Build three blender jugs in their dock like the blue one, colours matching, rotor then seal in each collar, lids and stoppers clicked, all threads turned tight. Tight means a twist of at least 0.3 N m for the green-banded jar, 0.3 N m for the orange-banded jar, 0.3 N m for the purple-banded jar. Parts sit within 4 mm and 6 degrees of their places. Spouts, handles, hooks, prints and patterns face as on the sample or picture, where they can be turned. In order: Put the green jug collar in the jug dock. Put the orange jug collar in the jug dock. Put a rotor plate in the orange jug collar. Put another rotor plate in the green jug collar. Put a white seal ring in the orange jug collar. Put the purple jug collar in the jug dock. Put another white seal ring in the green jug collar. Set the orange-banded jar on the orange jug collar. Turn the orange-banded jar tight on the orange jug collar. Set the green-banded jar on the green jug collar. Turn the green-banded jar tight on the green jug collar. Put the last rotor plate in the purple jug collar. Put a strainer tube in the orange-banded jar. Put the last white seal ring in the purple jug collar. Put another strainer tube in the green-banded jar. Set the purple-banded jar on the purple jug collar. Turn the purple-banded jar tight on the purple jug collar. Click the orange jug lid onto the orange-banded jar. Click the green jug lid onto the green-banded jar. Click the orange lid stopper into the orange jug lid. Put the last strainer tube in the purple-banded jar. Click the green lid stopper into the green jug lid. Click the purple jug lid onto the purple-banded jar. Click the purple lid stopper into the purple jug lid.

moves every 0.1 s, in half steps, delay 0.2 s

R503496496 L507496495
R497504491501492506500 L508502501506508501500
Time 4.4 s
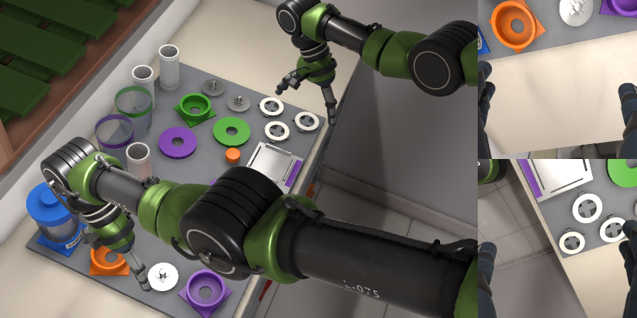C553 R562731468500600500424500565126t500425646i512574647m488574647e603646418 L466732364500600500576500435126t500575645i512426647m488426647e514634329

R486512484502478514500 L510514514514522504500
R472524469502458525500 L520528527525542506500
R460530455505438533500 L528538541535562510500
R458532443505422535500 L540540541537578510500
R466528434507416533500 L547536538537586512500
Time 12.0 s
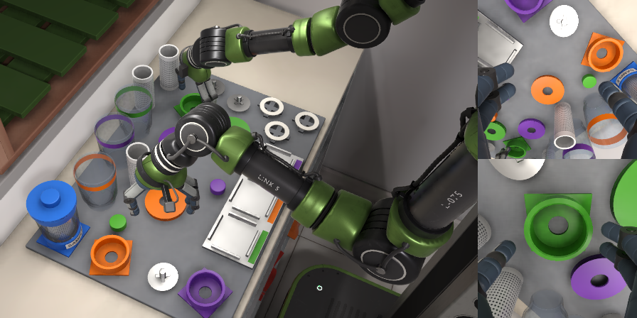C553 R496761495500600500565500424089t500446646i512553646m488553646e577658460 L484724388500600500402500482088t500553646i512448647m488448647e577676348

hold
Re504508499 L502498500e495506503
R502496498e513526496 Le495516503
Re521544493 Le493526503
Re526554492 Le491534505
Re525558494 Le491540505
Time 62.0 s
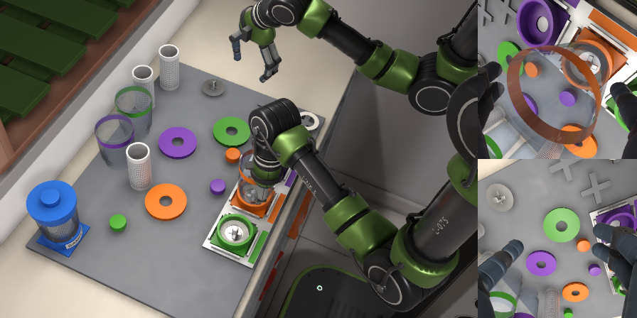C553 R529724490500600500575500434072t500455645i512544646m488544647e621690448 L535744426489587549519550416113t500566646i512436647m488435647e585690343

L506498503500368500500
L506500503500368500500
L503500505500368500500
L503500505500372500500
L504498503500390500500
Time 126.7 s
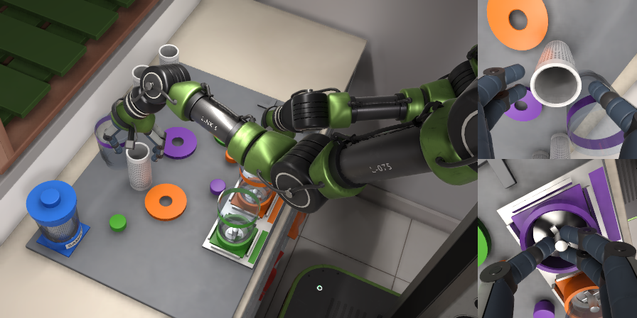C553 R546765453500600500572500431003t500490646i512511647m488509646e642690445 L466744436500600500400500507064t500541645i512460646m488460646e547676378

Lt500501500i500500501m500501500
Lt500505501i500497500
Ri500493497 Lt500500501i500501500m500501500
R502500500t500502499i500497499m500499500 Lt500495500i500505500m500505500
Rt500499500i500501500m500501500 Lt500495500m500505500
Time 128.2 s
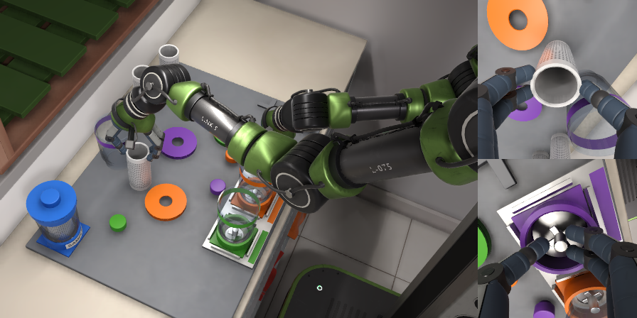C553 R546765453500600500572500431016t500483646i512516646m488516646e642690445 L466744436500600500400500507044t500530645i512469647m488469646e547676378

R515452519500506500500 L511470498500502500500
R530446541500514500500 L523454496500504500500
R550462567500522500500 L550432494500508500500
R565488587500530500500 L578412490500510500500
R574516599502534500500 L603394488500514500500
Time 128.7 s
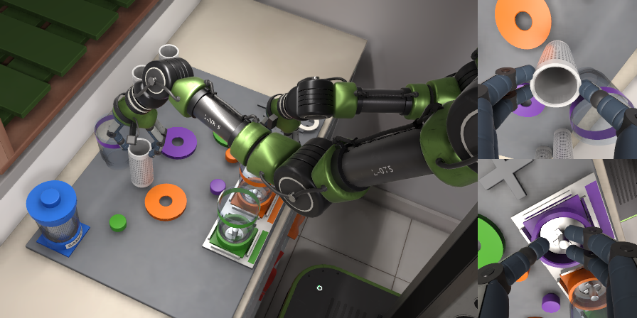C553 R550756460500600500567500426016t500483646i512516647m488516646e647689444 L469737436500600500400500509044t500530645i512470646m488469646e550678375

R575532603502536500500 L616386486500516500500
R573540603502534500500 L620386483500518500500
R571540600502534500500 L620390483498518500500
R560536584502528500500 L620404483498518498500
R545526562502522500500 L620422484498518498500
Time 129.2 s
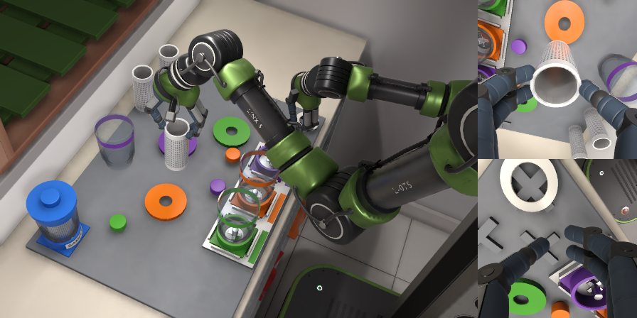C553 R566762482500600499545499411016t500483646i512516647m488516646e652687436 L493712432499600500402499521044t500530645i512470646m488469646e565685367

R527516537 L620446484500518498500
R514506516502506498500 L620464484500518498500
L618484482500516498500
L616498484498516498500
L598510485498514500500
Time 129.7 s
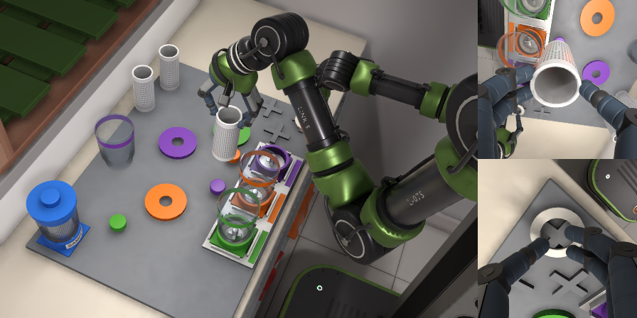C553 R572766491500600500536500407016t500483646i512516647m488516646e650687433 L520701429499600500406499534044t500530645i512470646m488469646e575689359

L573514489500512500500
L542514492
L519508497
L506502499
hold
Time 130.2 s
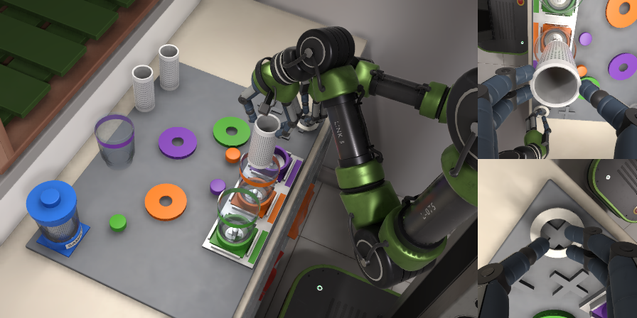C553 R572766491501600500536500407016t500483646i512516647m488516646e650687433 L534703427499600500409499541044t500530645i512470646m488469646e581690351

hold
hold
R502500498t500491500i500509500m500509501 L500504498500500498500
R500504500500500502500t500483500i500517500m500517501 L499514496
R500506500t500476499i500525499m500524500 L499538496
R500508500t500479500i500522500m500522500 L501564496
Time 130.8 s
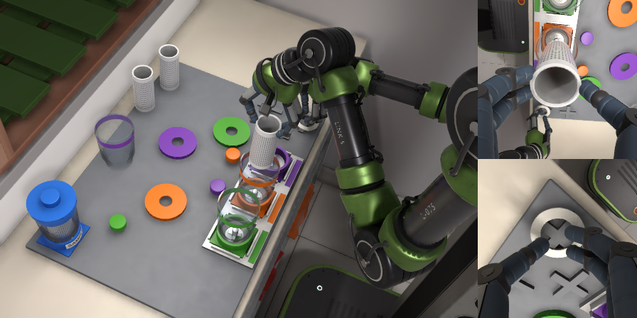C553 R572766491500600500536500407029t500476646i512522647m488522647e650687433 L534704427500600500409500541044t500530645i512470646m488469646e581690351

R502516498 L502588498
R502524498i500507500 L502600498
R502524498 L502602498
R500518498 L503596496
L503576496
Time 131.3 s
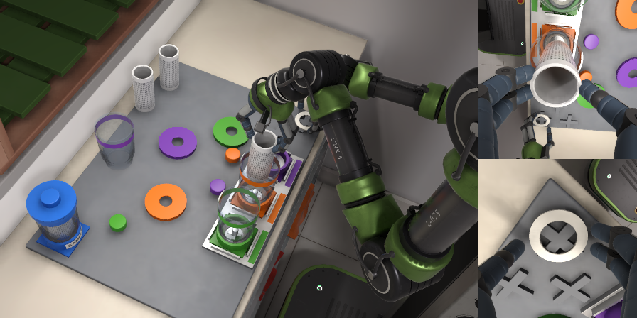C553 R572770491500600500536500407071t500456646i512543647m488544647e649688433 L534720427501600500409501541044t500530645i512470646m488469646e584690345

L502556498
L502534498
L502520498
hold
hold
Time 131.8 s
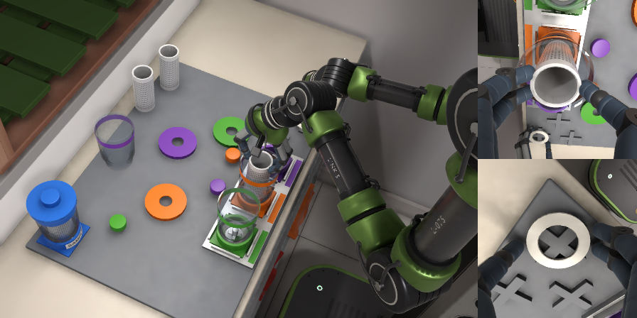C553 R572771491500600500536500407072t500455646i512544647m488544647e649688433 L534735427501600500409500541044t500530645i512470646m488469646e586690342

Rm500500499
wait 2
Rt500504499i500495499m500495500 Lt500494499i500505499m500505499
Ri500495500 Lt500501500i500501500m500501500
Rt500504500m500495501 Lt500502500i500498500m500498500
Rt500505500i500495500m500495500 Lt500502500i500497500m500497500
Rt500505500i500495500m500495500 Lt500502500i500497500m500497500
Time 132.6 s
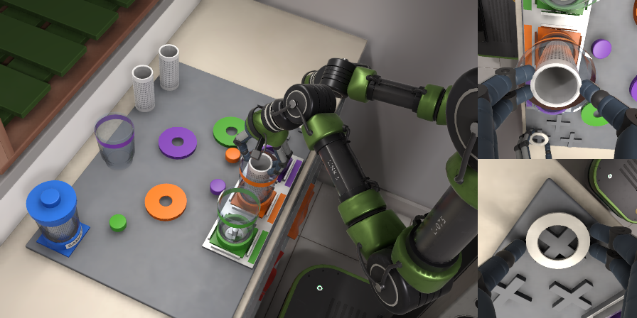C553 R572771491500600500536500407064t500459645i512541647m488539647e649688433 L534735427500600500409500541047t500532645i512469647m488468646e586690342

Rt500505500i500495500m500495500
Rt500502500i500499500m500499500 Lt500503500i500497500m500497500
Rt500505500i500496500m500496500 Li500496500
Rt500507499i500494500m500495500 Lm500496500
Lt500504500
Ri500493499m500494499 Li500495500m500495500
Rm500493499 Lt500505500
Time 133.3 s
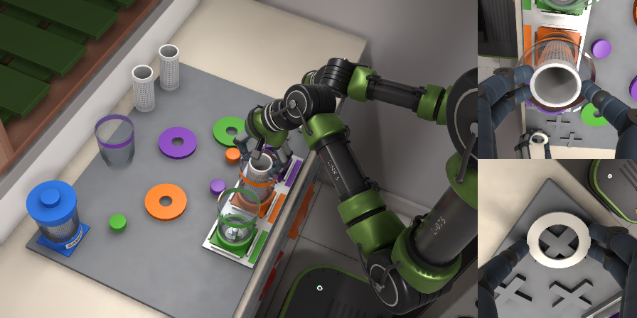C553 R572771491500600500536500407059t500462645i512539647m488538647e649688433 L534735427500600500409500541048t500532645i512468646m488467646e586690342

R497494491500498500500 L500490498i500494500
R487484480500492500500 L497472493t500506501m500494501
R471464453500484500500 L479462478498496500500i500494501
R449444423500474500500 L454466456498490500500t500501500i500500501m500501500
R433436398500468500500 L426478430500484500500t500499500i500502500m500504500
R423442383500462500500 L401488407500478500500i500503500
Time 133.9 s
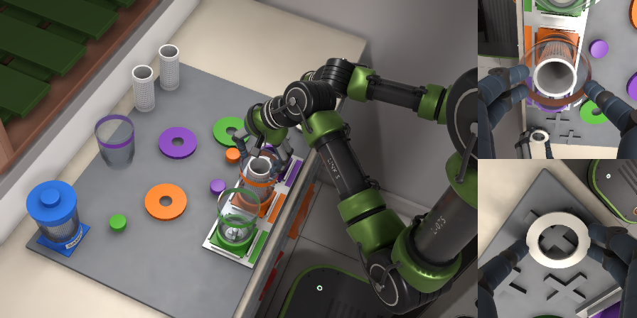C553 R568768486500600500541500409059t500462645i512538646m488537646e651688435 L532731425500600500408500539058t500537645i512462647m488462647e586690342

R422458378500462500500 L385496393500476502500
R422478380500462502500 L380500388500474502500m500501500
R431490398498466502500 L380504386500474502500i500501500
R449498423498474500500 L380508386500474502500
R471498453498484500500 L382514388498474502500
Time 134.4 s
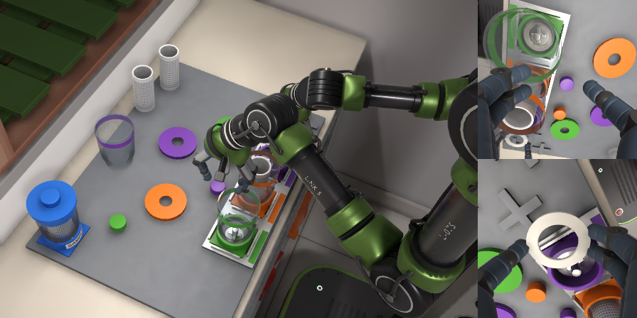C553 R552758461500600501565501424059t500462645i512538646m488537646e647689444 L509729404501600500403501523054t500536645i512465647m488465647e587690342

R488498476 L385520393498474502500
L401518407498478502500
L426514430500484502500
R502500500 L454508456500490502500
hold
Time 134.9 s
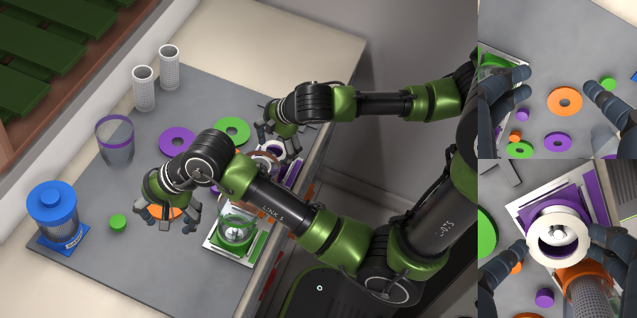C553 R546758453500600500572500431059t500462645i512538646m488537646e644689445 L484733381501600500400501505054t500536645i512465647m488465647e578690346

L495500493
hold
hold
R502504500
R500510500
R500516500
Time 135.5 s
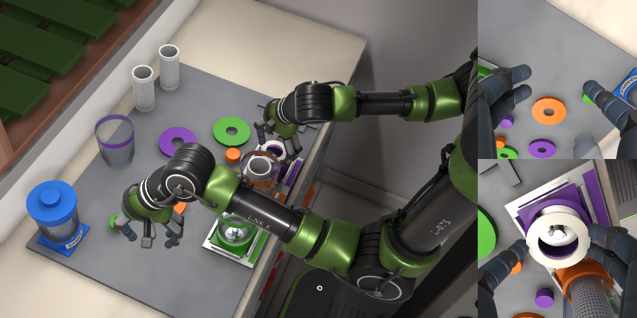C553 R546758453500600500572500431059t500462645i512538646m488537646e644689445 L480734377500600500400500502054t500536645i512465647m488465647e577690346

R500520498
R502516498
R502512500
hold
hold
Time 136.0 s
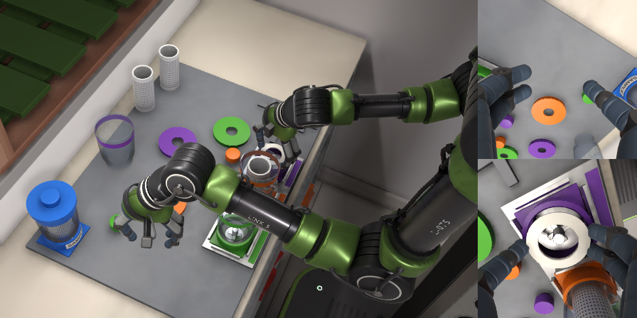C553 R546762453500600500572500431059t500462645i512538646m488537646e643689445 L480734377500600500400500502054t500536645i512465647m488465647e577690346

hold
R502500500500498500500t500504500i500497500m500497500
Rt500501500i500500501m500500501
R502500500500496502500t500498500i500502500m500502500
R502498498t500497500i500503500m500503500
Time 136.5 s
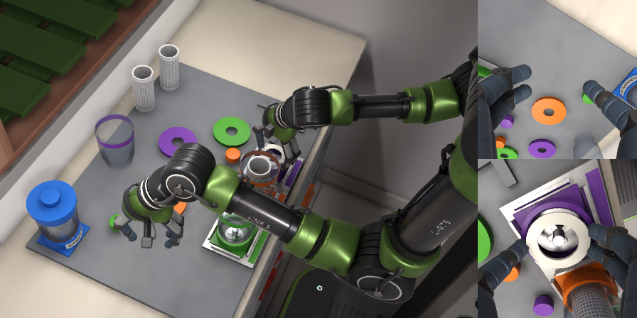C553 R546762453500600500572500431060t500461646i512538647m488538647e643689445 L480734377500600500400500502054t500536645i512465647m488465647e577690347

R502494498t500496500i500504500m500504500
R500488500t500495500i500506500m500506500
R487484508i500504500m500504500
R469480517500502500500i500502500
R438470535500506500500
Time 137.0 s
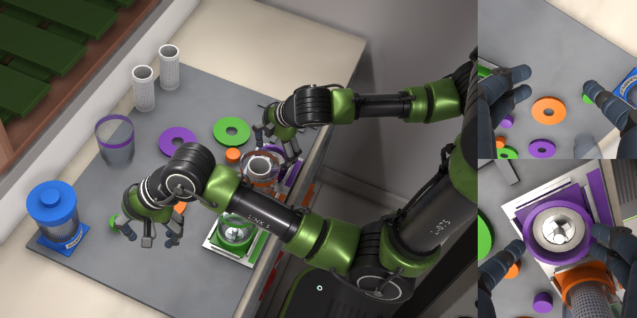C553 R545760453500600500573500432070t500456646i512544647m488543647e643689445 L480734377500600500400500502054t500536645i512465647m488465647e577690346

R409458550500508500500
R387448561500508500500
R378444566502508500500
R376450567502508500500
R378460568502508500500
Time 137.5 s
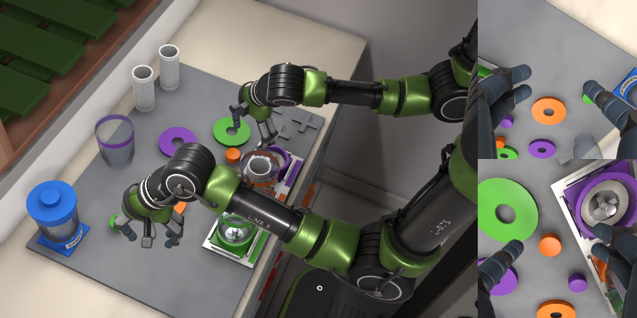C553 R525752464500600499570500428072t500455645i512544647m488544647e624690445 L479734377500600500400500502054t500536645i512465647m488465647e577690347

R382476566500508500500
R389488561500508500500
R411498549
R438502533502504502500
R471502518
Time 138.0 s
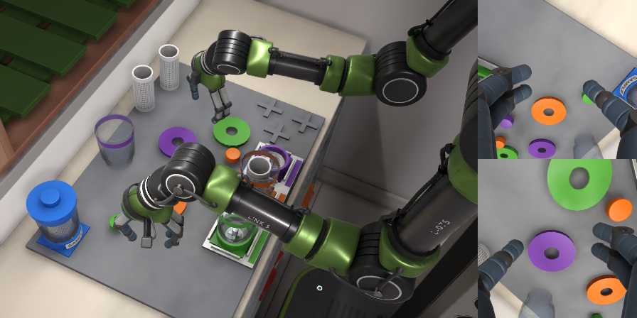C553 R500747478501600500565499424072t500455645i512544647m488544647e596684450 L479734377500600500400500502054t500536645i512465647m488465647e577690346

R489500506
hold
hold
hold
R502498500
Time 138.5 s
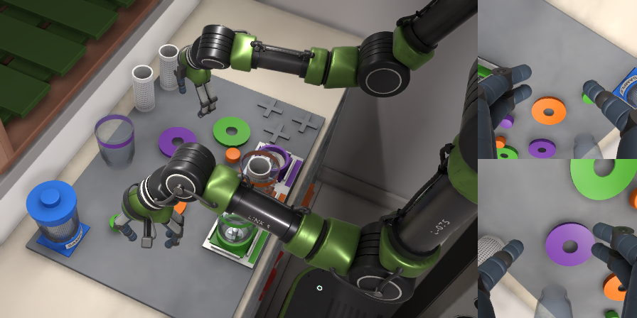C553 R495747481500600500565500424072t500455645i512544647m488544647e592682451 L480734377500600500400500502054t500536645i512465647m488465647e577690346

L500498500
hold
Re498514500 Le493514503
Re498524500 Le493524503
R502498498e498534500 Le491534505
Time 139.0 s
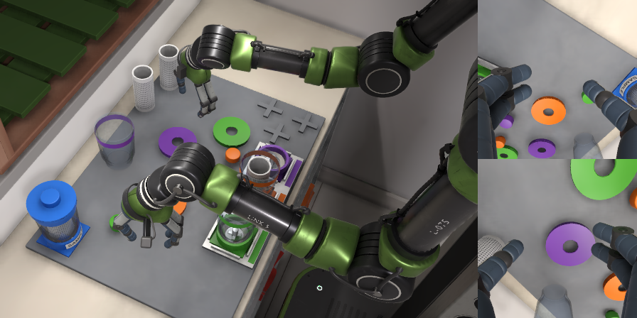C553 R495747481500600500565500424072t500455645i512544647m488544647e592682451 L479734377500600500400500502054t500536645i512465647m488465647e577690346

Re498538500 L502496500e489538504
Re498542502 L502496500e487542504
Re496546501 Le485546506
R502496500e496548501 Le485548506
Re494548501 Le483548507
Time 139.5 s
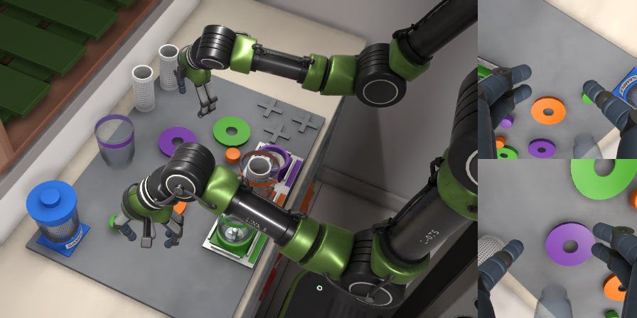C553 R495747480500600500565500424072t500455645i512544647m488544647e592691451 L479734377500600500400500502054t500536645i512465647m488465647e575699347

Re491546503 Le481548507
Re491546503 Le481546507
Re489546502 Le478546509
Re489542502 Le478544509
R502500498e489538502 L502500500e481540507
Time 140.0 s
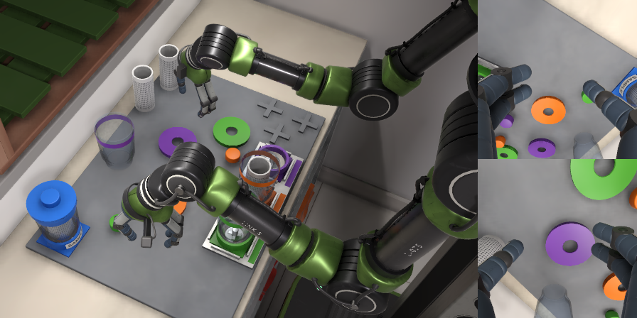C553 R495747481500600500565500424072t500455645i512544647m488544647e592702451 L479734377500600500400500502054t500536645i512465647m488465647e572710348

Re489532502 Le483532507
Re491524503 Le485526506
hold
R502500500e494510501 Le491512503
hold
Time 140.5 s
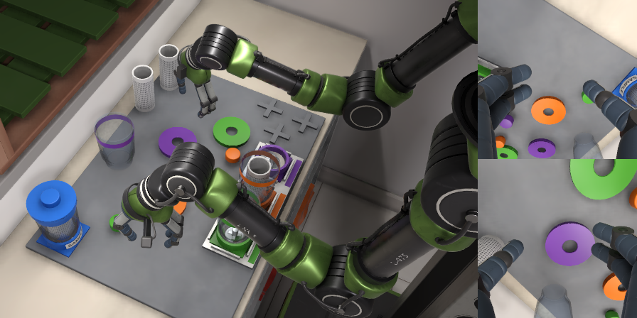C553 R495747480500600500565500424072t500455645i512544647m488544647e590709452 L479734377500600500400500502054t500536645i512465647m488465647e569717350

hold
hold
hold
R486478510500502500500t500505500i500495500m500495500
R464458523500504500500
R424440543500506500500i500495500
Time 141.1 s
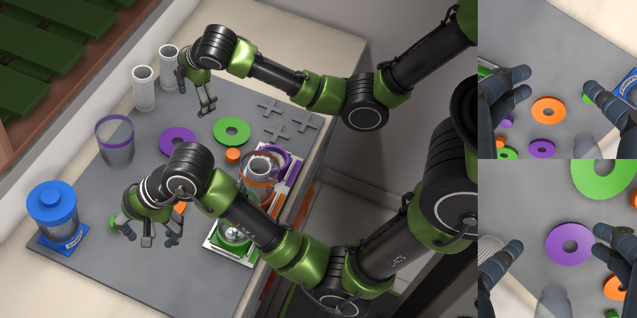C553 R495747481500600500565500424072t500455645i512544647m488544647e589710452 L479734377500600500400500502054t500536645i512465647m488465647e569718350

R391438560500508500500t500503500
R371454571500508500500t500501500i500499500
R371476571500508500500i500499500
R398498559500506500500
R429506541500504502500
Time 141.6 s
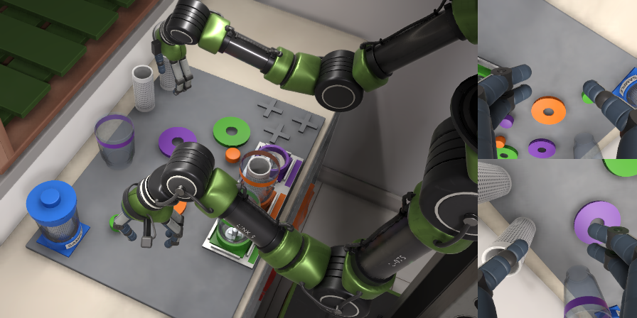C553 R475737492501600500561500421062t500460646i512539647m488539647e566692460 L479734377500600500400500502054t500536645i512465647m488465647e569718350

R464508523
R486504510 L504498499
hold
hold
hold
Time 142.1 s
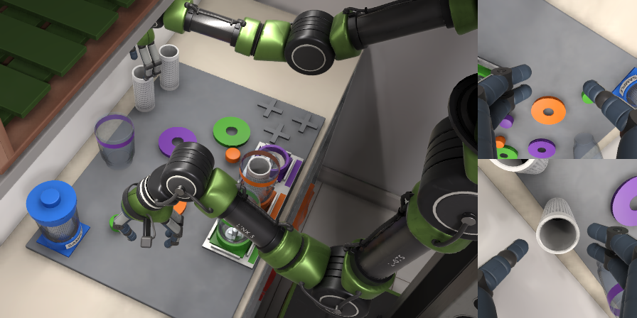C553 R462738499500600499559499419062t500460646i512539647m488539647e556681463 L479734377500600500400500502054t500536645i512465647m488465647e569718350

R502504498
R503512496502502500500
R503522496
R502528498
R502526500
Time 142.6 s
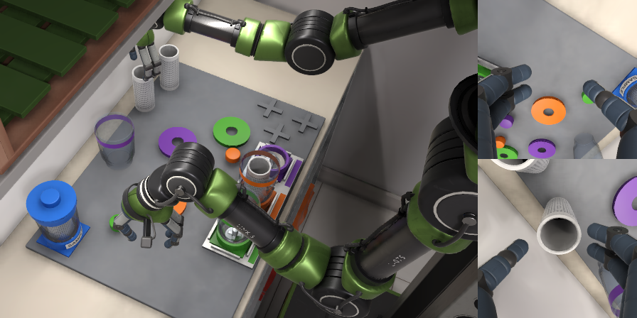C553 R462739499500600500558500419062t500460646i512539647m488539647e556681463 L479734377500600500400500502054t500536645i512465647m488465647e569718350

R504520501
hold
hold
hold
hold
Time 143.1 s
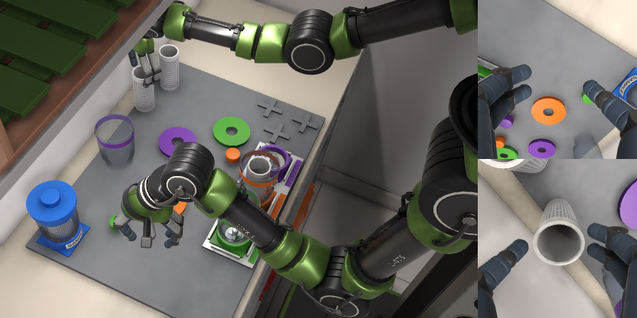C553 R462744499500600500558500419062t500460646i512539647m488539647e556681463 L479734377500600500400500502054t500536645i512465647m488465647e569718350

R502498498
Rt500504500i500496500m500496500
Rt500505500i500495500m500495500
Rt500505500i500495500m500495500
Rt500505500i500495500m500495500
Rt500505500i500495500m500495500
Rt500505500i500495500m500495500
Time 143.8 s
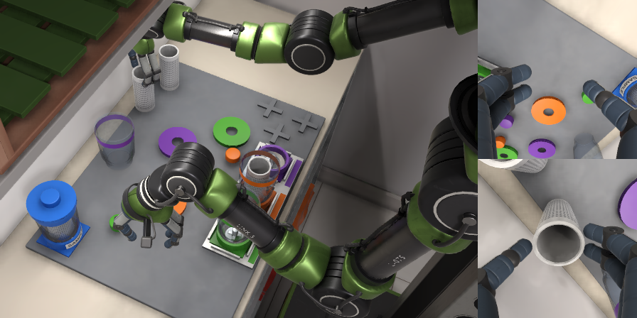C553 R462744499500600500558500419052t500465646i512534647m488534647e556680463 L479734377500600500400500502054t500536645i512465647m488465647e569718350

Rt500505500i500495500m500495500
Rt500499500i500500499m500495500
Rt500504499i500497499m500498499
Rt500509498i500494499m500495499
Rt500514496i500490498m500493498
Rm500491498
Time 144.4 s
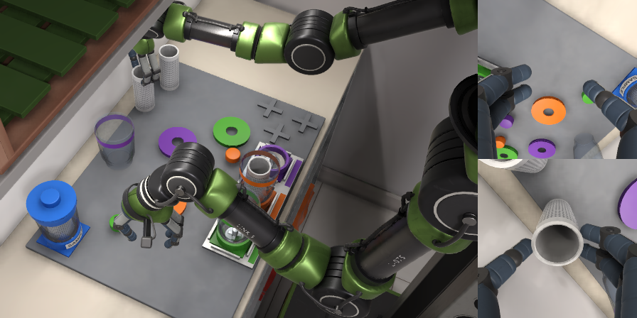C553 R462744499500600500558500419046t500468645i512532646m488530647e556680463 L479734377500600500400500502054t500536645i512465647m488465647e569718350

Ri500489498m500490498
R507492497500498500500
R510484489500496500500t500511498
R524472465500490500500
R540458438500484502500
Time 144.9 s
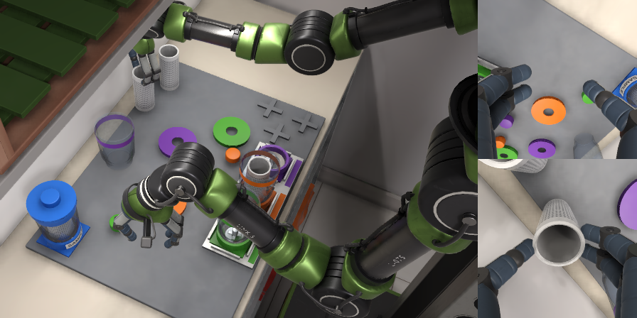C553 R462743498500600500559500419044t500470645i512532647m488530647e557682463 L479734377500600500400500502054t500536645i512465647m488465647e569718350

R561444408500478500500
R572428392500472500500
R578414381498470500500
R580404377498468500500
R580400377498468498500
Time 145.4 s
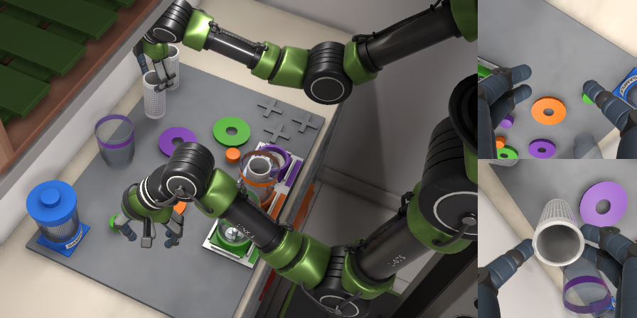C553 R474730479499600501572501430044t500469645i512531647m488530647e570697454 L480734377500600500400500502054t500536645i512465647m488465647e569718350

R580400377500468498500
R578404379500468498500
R578412377498468498500
R578428377498468498500
R580442377498468498500
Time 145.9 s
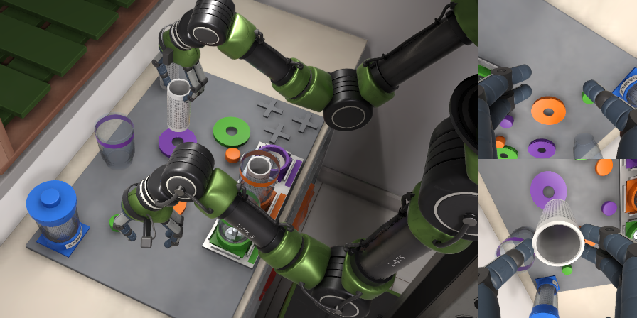C553 R491709452499600501587501450044t500469645i512531647m488530647e578704444 L479734377500600500400500502054t500536645i512465647m488465647e569718350

R580458377498468498500
R580472377498468498500
R578488377498468498500
R578500379500468498500
R575508382500470500500
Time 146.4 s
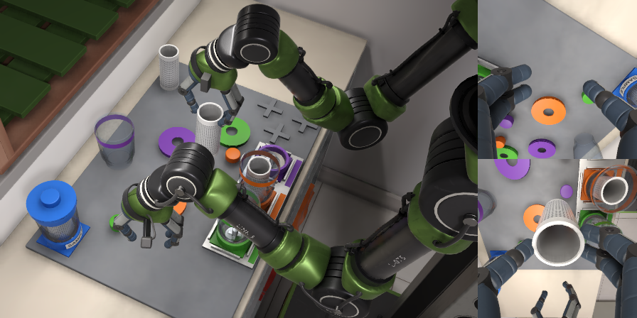C553 R508701425499600500596501473044t500469645i512531647m488530647e584707433 L479734377500600500400500502054t500536645i512465647m488465647e569718350

R572512388498472500500
R556510412498478500500
R540508439498484498500
R521504469
hold
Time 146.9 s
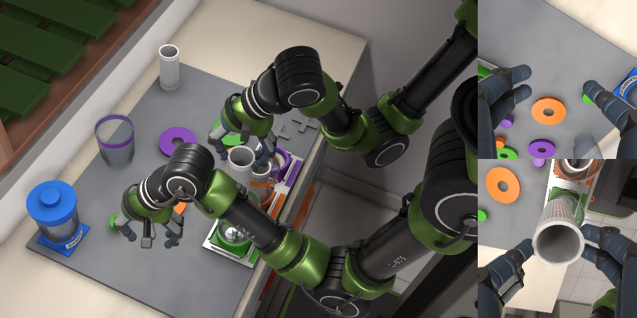C553 R522703402499600500600501492044t500469645i512531647m488530647e593710426 L480734377500600500400500502054t500536645i512465647m488465647e569718350

R504500499
hold
hold
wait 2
R504498503
hold
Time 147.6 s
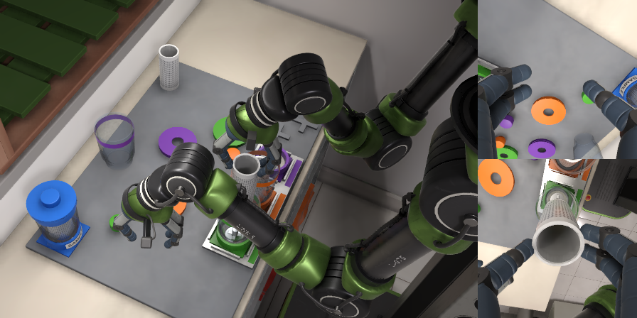C553 R523703401500600500600500493044t500469645i512531647m488530647e593710426 L479734377500600500400500502054t500536645i512465647m488465647e569718350

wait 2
R502504500
R500514498
R500538500
R502564500500500502500
R504588501
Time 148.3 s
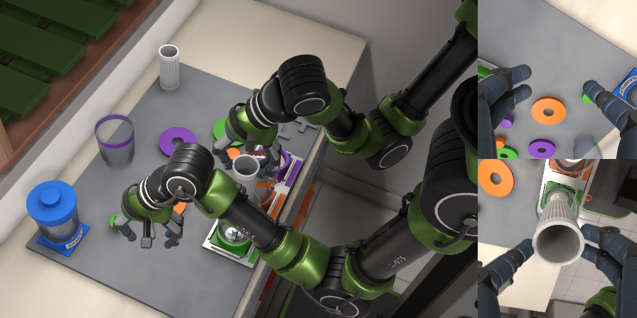C553 R523706401500600500600500493044t500469645i512531647m488530647e595711427 L479734377500600500400500502054t500536645i512465647m488465647e569718350

R504602501
R504604501
R502598502
R502578502
R502556502
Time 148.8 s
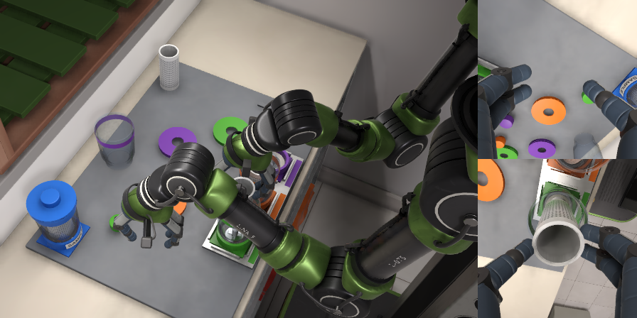C553 R523727401500600500600500493044t500469645i512531647m488530647e607716433 L479734377500600500400500502054t500536645i512465647m488465647e569718350

R502534500
R502518500
R502508500
hold
hold
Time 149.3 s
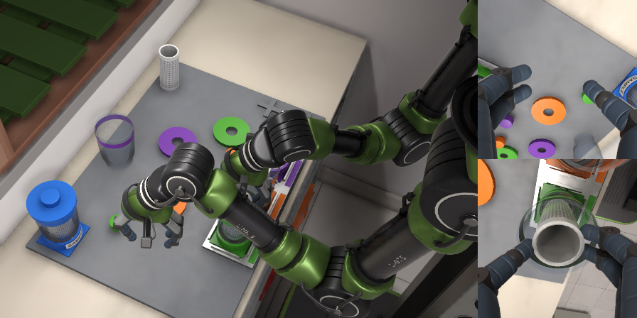C553 R522736401499600500600500493044t500469645i512531647m488530647e610717434 L479734377500600500400500502054t500536645i512465647m488465647e569718350

hold
R502498500500498500500t500509498i500492498m500493498
R502498500500496500500t500503500i500497500m500498500
R502496500t500499500i500501500m500501500
Rt500498500i500502500m500502500
R504490501t500497500i500503500m500503500
R500484502t500497500i500503500
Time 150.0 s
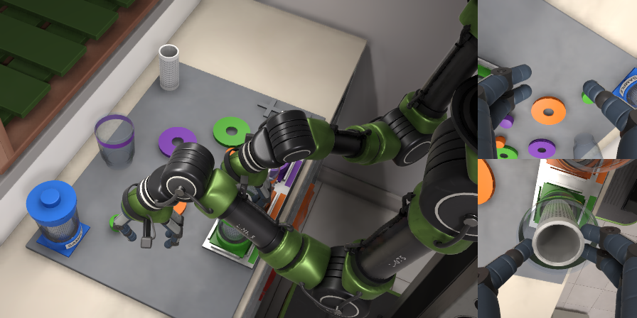C553 R523736401500600500600500495046t500468645i512532647m488531647e610717435 L479734377500600500400500502054t500536645i512465647m488465647e569718350

R488472510t500497500i500503500
R470464524500504500500i500501500m500502500
R438468545500508500500
R411480565500514500500
R390490580500516500500
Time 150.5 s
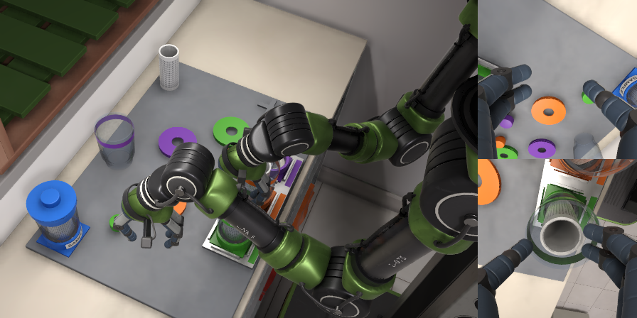C553 R519731403500600500600500494052t500465645i512535647m488534647e605715433 L479734377500600500400500502054t500536645i512465647m488465647e569718350

R381494587502518500500
R379496588502518502500
R379498588502518502500
R379502588500518502500
R379508588500518502500
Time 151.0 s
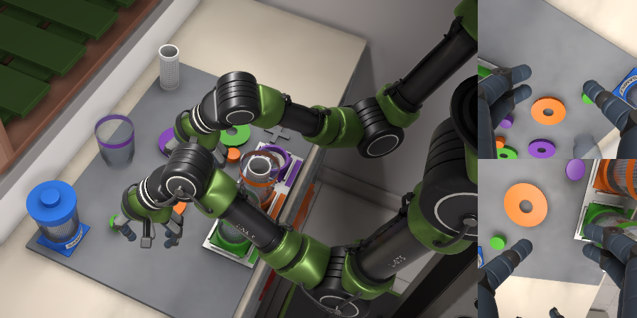C553 R494729421500600500598500481053t500465645i512535647m488534647e586708435 L479734377500600500400500502054t500536645i512465647m488465647e569718350

R376516590500518502500
R379522588502518502500
R381524587502518502500
R390522580502516502500
R413516563499514504500
